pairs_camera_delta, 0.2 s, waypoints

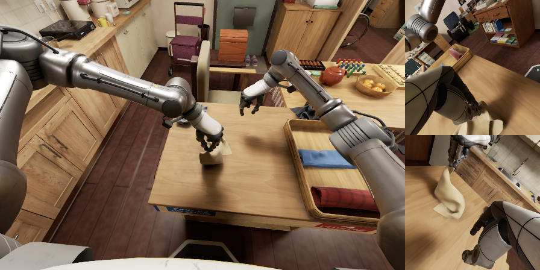R 208 -103 747, 0 63 77, -99 12 -9, 20, tips 14 26 134, 16 77 136, 6 47 80, -11 44 71. L 23 48 603, 1 63 78, -93 -28 23, 0, tips 17 -42 134, 18 -56 136, 7 -48 68, -11 -47 60. Base. Camera 637, 0 -63 -78

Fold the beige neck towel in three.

R: position x=-5 y=-2 z=+2 rotation rx=-0.1 ry=-0.6 rz=-0.8 grip=+1 thumb thumb_x=+0 thumb_y=+0 thumb_z=-1 index index_x=-1 index_y=+1 index_z=+0 middle middle_x=+0 middle_y=+0 middle_z=+0 ring ring_x=+0 ring_y=+0 ring_z=+0 | L: position x=-9 y=+8 z=+8 rotation rx=-0.1 ry=+0.3 rz=+0.4 grip=+1 thumb thumb_x=+5 thumb_y=-38 thumb_z=-20 index index_x=+8 index_y=+37 index_z=-22 middle middle_x=+0 middle_y=+0 middle_z=+0 ring ring_x=+0 ring_y=+0 ring_z=+0 | base forward=+0 left=+0 turn_left=+0.0
